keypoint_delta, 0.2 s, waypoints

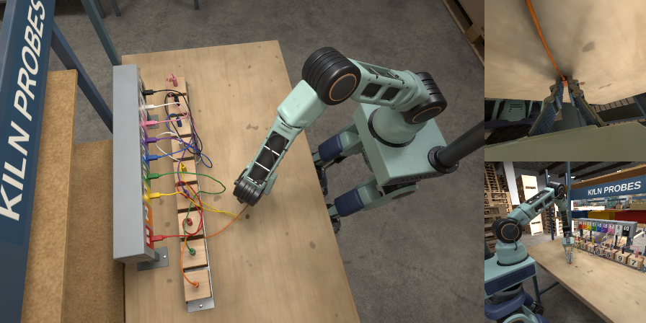R 129 985 427, 29 77 58, -90 0 44, 12. Base. Camera 1008, 4 91 41, 100 -4 0

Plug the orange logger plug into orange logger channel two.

R500478500489501504510501494 B500500500
